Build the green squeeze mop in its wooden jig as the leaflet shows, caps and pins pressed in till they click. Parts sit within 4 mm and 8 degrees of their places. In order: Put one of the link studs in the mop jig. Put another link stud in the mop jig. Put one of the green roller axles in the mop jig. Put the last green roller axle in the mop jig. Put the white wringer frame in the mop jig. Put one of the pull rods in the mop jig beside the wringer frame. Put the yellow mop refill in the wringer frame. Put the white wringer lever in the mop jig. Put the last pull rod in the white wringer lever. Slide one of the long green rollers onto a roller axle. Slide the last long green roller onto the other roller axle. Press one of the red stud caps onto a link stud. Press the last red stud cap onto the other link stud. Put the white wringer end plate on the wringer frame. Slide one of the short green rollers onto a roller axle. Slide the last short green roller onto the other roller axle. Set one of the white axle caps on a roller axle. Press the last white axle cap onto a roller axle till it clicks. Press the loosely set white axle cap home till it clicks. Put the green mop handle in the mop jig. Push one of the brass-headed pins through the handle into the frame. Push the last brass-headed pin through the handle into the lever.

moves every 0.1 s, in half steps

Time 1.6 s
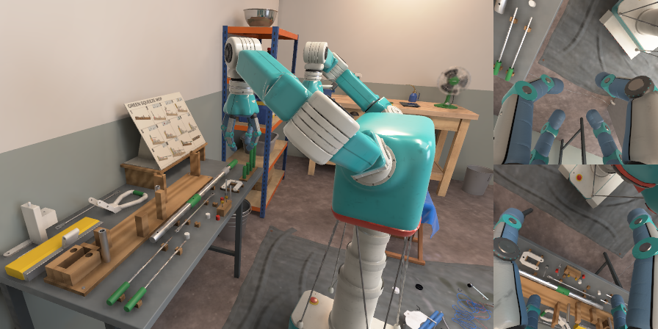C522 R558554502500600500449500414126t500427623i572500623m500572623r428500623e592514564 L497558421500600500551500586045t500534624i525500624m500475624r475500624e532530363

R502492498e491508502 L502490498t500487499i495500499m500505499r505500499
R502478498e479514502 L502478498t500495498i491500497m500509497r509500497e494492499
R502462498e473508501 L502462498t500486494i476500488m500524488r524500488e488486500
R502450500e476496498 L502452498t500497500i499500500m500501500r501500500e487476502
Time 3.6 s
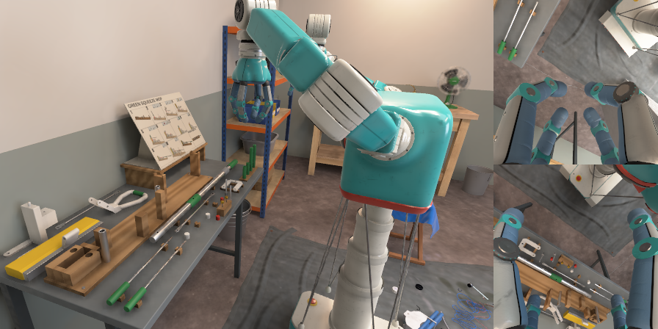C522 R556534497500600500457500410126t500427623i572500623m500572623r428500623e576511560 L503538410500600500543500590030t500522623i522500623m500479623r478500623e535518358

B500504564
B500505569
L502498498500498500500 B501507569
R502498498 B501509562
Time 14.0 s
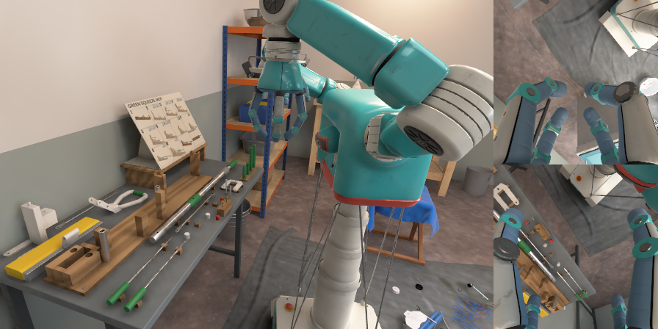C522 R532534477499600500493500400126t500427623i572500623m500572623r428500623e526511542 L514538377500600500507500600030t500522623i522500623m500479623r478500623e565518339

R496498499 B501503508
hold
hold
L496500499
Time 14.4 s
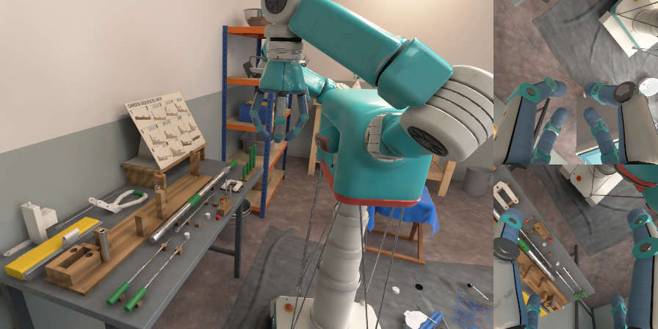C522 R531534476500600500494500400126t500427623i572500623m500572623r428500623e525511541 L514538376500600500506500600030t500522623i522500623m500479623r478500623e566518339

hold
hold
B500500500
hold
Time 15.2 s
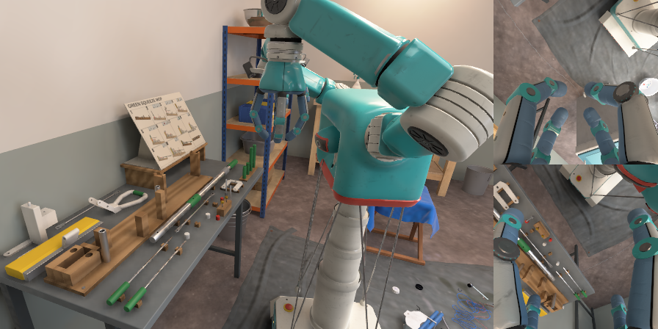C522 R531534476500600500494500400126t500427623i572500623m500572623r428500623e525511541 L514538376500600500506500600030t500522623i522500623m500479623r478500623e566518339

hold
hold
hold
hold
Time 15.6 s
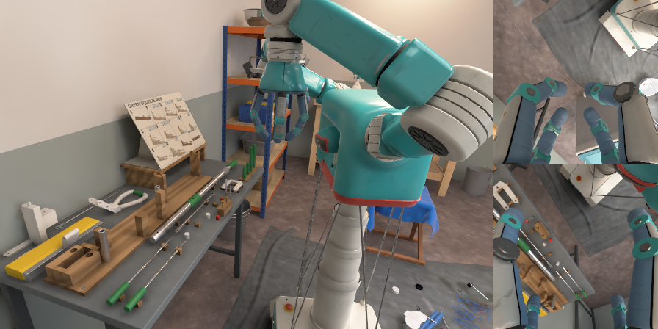C522 R531534476500600500494500400126t500427623i572500623m500572623r428500623e525511541 L514538376500600500506500600030t500522623i522500623m500479623r478500623e566518339

hold
hold
hold
hold
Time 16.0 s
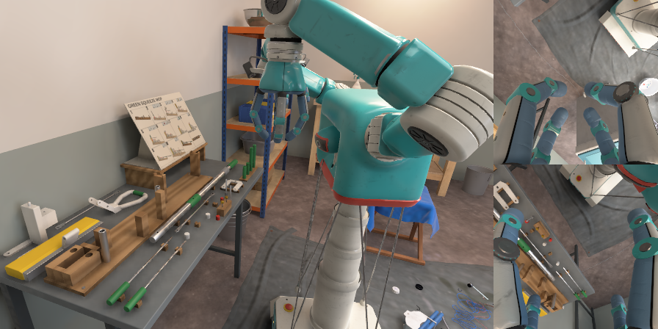C522 R531534476500600500494500400126t500427623i572500623m500572623r428500623e525511541 L514538376500600500506500600030t500522623i522500623m500479623r478500623e566518339

hold
hold
B501500500
B503500500
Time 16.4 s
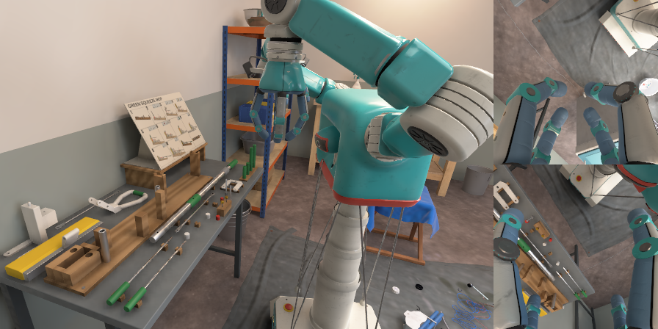C522 R531534476499600500494500400126t500427623i572500623m500572623r428500623e524511541 L514538376500600500506500600030t500522623i522500623m500479623r478500623e566518339

B504500500
B506500500
B508500500
B508500500
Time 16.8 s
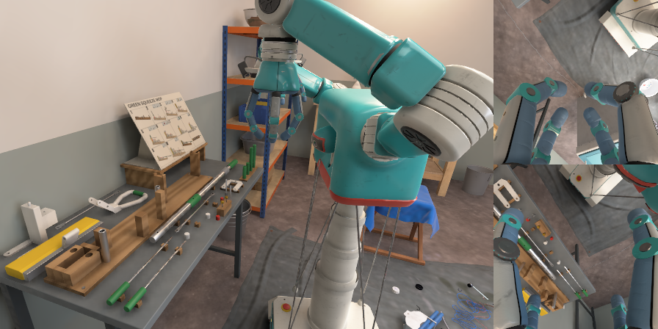C522 R528534476500600500494500400126t500427623i572500623m500572623r428500623e522511541 L511538376500600500506500600030t500522623i522500623m500479623r478500623e564518339

B509500499
B510500499
B510500499
B510500499
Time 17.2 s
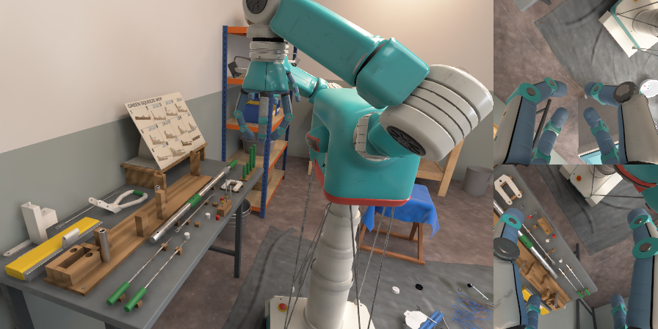C522 R523534476500600500494500400126t500427623i572500623m500572623r428500623e518511541 L507538376500600500506500600030t500522623i522500623m500479623r478500623e560518339

B509500499
B508500499
B507500499
B505500499
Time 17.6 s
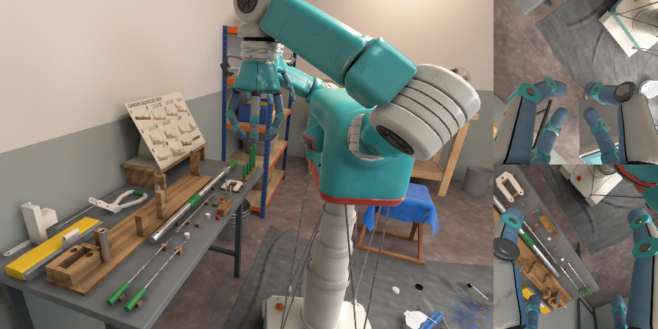C522 R520534476500600500494500400126t500427623i572500623m500572623r428500623e514511542 L503538377500600500506500600030t500522623i522500623m500479623r478500623e556518339

B504500499
hold
hold
hold
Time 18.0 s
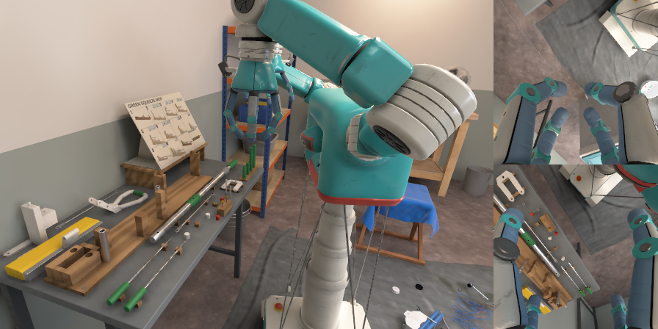C522 R519534476500600500494500400126t500427623i572500623m500572623r428500623e513511542 L503538377500600500506500600030t500522623i522500623m500479623r478500623e555518339

B500500500
hold
hold
hold
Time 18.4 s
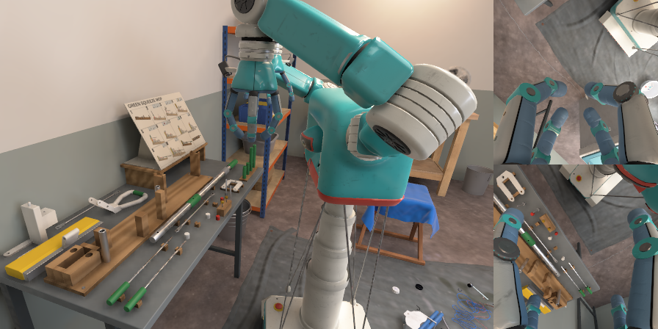C522 R519534476500600500494500400126t500427623i572500623m500572623r428500623e513511542 L503538377500600500506500600030t500522623i522500623m500479623r478500623e555518339

hold
hold
hold
hold
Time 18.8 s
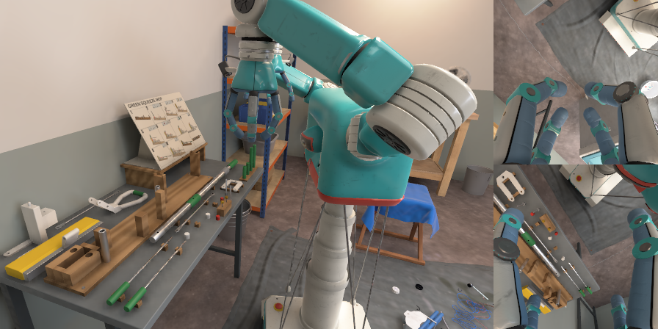C522 R519534476500600500494500400126t500427623i572500623m500572623r428500623e513511542 L503538377500600500506500600030t500522623i522500623m500479623r478500623e555518339

hold
hold
hold
hold
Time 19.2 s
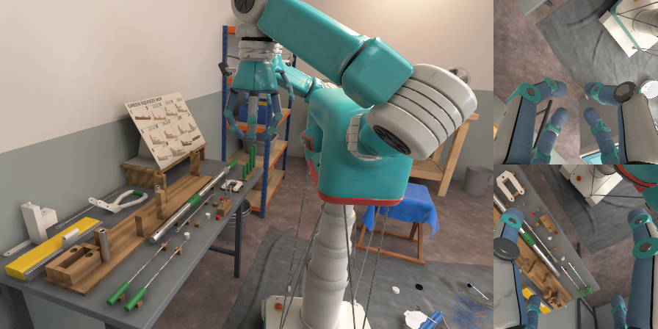C522 R519534476500600500494500400126t500427623i572500623m500572623r428500623e513511542 L503538377500600500506500600030t500522623i522500623m500479623r478500623e555518339

hold
hold
hold
B498500500
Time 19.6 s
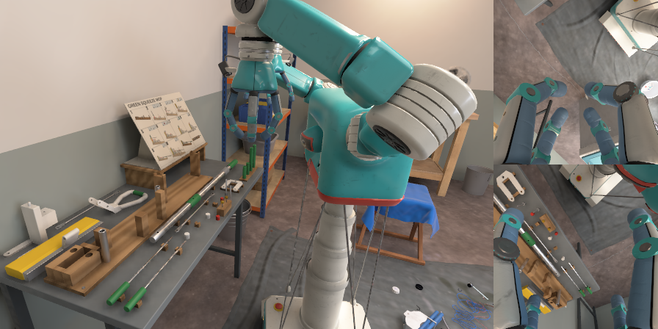C522 R519534476500600500494500400126t500427623i572500623m500572623r428500623e513511542 L503538377500600500506500600030t500522623i522500623m500479623r478500623e555518339

B489500500
B475500501
B461500503
B454499504
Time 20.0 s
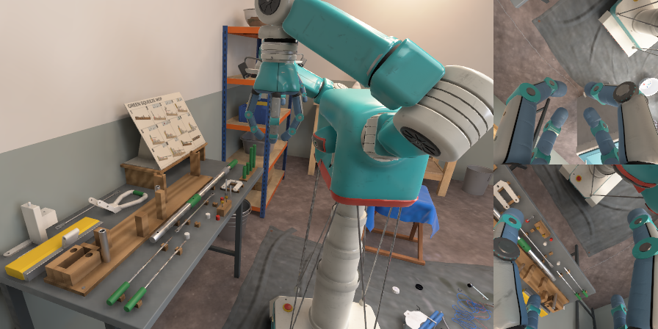C522 R533534476500600500494500400126t500427623i572500623m500572623r428500623e524511541 L516538376500600500506500600030t500522623i522500623m500479623r478500623e565518339

B455499505
B464499505
B478499503
B491499500
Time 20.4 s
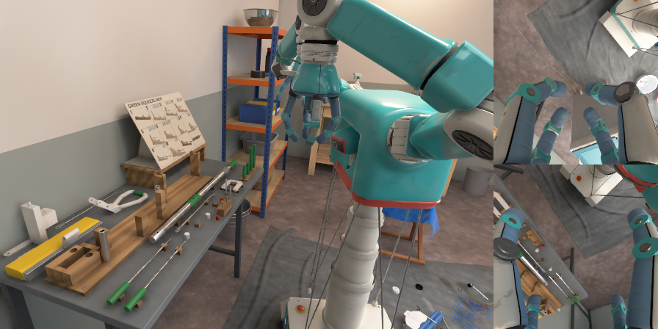C522 R545534474500600500494500400126t500427623i572500623m500572623r428500623e538511540 L529538374500600500505500600030t500522623i522500623m500479623r478500623e581518337

B498499494
B499499485
B499499474
L504496503 B500498464
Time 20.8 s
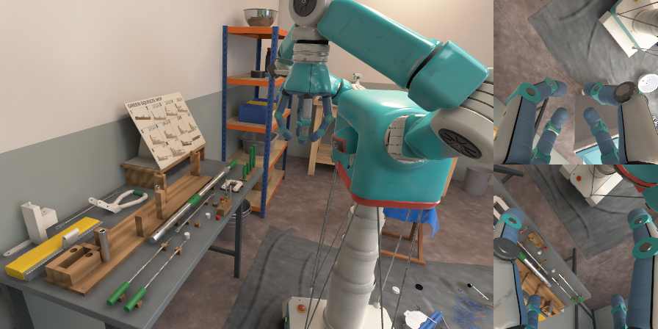C522 R545534477500600500490500401126t500427623i572500623m500572623r428500623e541511542 L525538378500600500510500600030t500522623i522500623m500479623r478500623e577518338

B501497457
R498498502 B501496451
B500495445
R502498500 L500498500 B500494440
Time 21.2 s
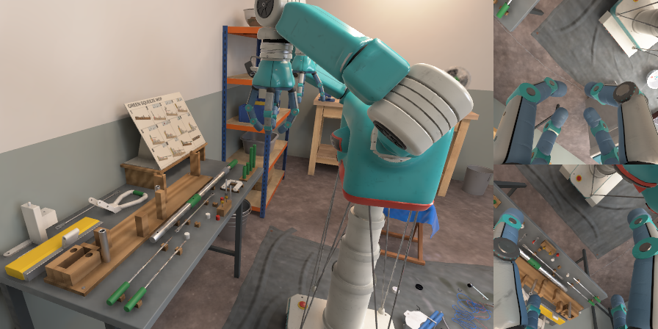C522 R546534487500600500475500403126t500427623i572500623m500572623r428500623e551511551 L510538392500600500525500597030t500522623i522500623m500479623r478500623e558518344

B500492435
B500490431
B500489425
R502498502 B500487423
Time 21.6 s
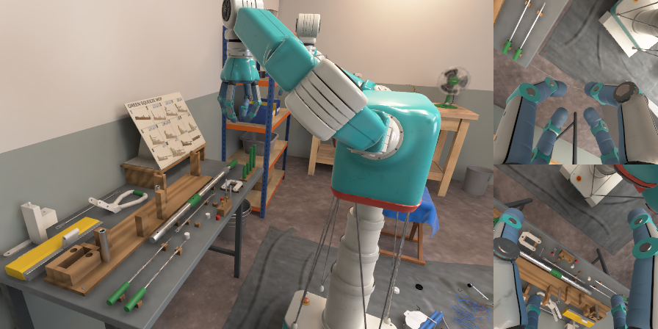C522 R549534500500600500455500411126t500427623i572500623m500572623r428500623e566511561 L493538415500600500545500589030t500522623i522500623m500479623r478500623e530518358

L500498502 B499484424
B500482422
B501479419
B501477419
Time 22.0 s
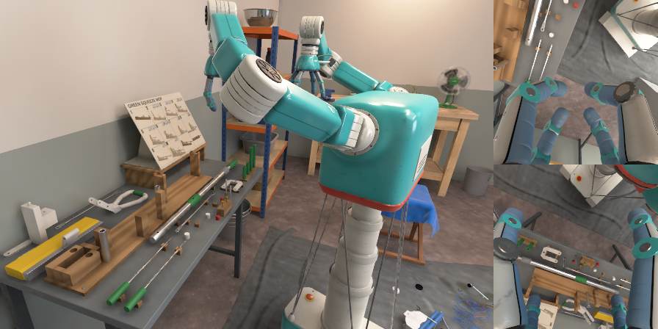C522 R555534514500600500435500424126t500427623i572500623m500572623r428500623e587511569 L481538445500600500565500576030t500522623i522500623m500479623r478500623e503518379

B502474421
L505496495 B504471424
B505468431
B504468437
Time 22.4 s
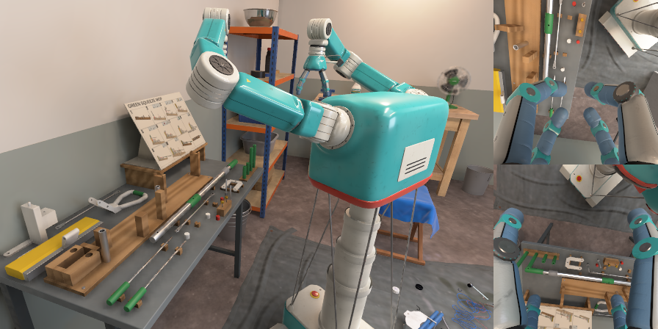C522 R565534527500600500418500443126t500427623i572500623m500572623r428500623e610511572 L477538478500600500582500557030t500522623i522500623m500479623r478500623e481518409

B504466443
B504464450
L502498502 B503462456
B503461460
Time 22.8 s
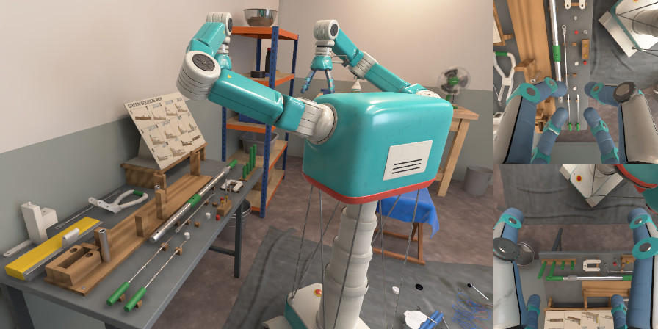C522 R573534535500600500409500458126t500427623i572500623m500572623r428500623e625511571 L477538502500600500591500543030t500522623i522500623m500479623r478500623e470518435

B502459464
L500498500 B502457478
B501456481
B501455486
